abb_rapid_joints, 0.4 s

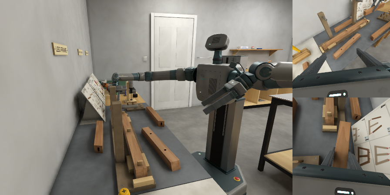R joints 76 63 -70 60 -69 80 -72, 692 -538 94, 25 48 -84, 91 -42 3, 47. L joints -8 100 19 129 -74 41 -6, 535 325 282, 56 -52 -64, -71 -70 -6, 128. Torso joints 594. Base. Camera 1107 792 514, -47 -84 -26, -87 49 -1
T_ROB_R: MoveAbsJ [75.5,62.6,-70.0,60.1,-69.3,79.8,-71.5], vmax, fine, tool0;
T_ROB_R: g_MoveTo 46.8;
T_ROB_L: MoveAbsJ [-8.1,100.4,18.7,128.8,-73.7,41.5,-6.5], vmax, fine, tool0;
T_ROB_L: g_MoveTo 128.0;
Set_torso [593.8];
Set_base [0.0,0.0,0.0];

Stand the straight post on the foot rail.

T_ROB_R: MoveAbsJ [82.5,70.9,-72.0,90.8,-77.3,79.5,-58.3], vmax, fine, tool0;
T_ROB_R: g_MoveTo 36.7;
T_ROB_L: MoveAbsJ [-8.2,100.4,18.7,128.7,-73.7,41.4,-6.6], vmax, fine, tool0;
Set_base [-0.1,0.0,0.0];
